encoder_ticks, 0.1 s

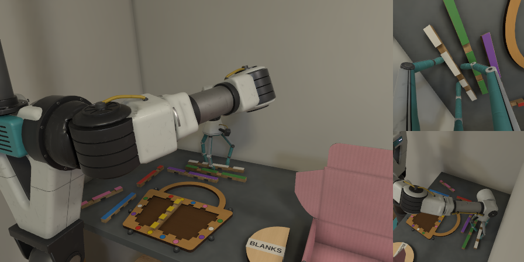R joints 96 25 -113 63 -77 72 92, 655 -114 14, 1 0 -100, -56 83 0, 61, tips 0 -49 200, 11 6 199, -42 24 199. Torso joints 358. Camera -295 -553 583, 82 44 -37, 46 -89 -5
3138,2334,761,2770,1168,2866,3092,61,0,-49,200,11,6,199,-42,24,199,358

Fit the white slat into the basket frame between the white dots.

3137,2334,762,2769,1171,2869,3090,61,0,-49,200,12,7,199,-41,24,200,358
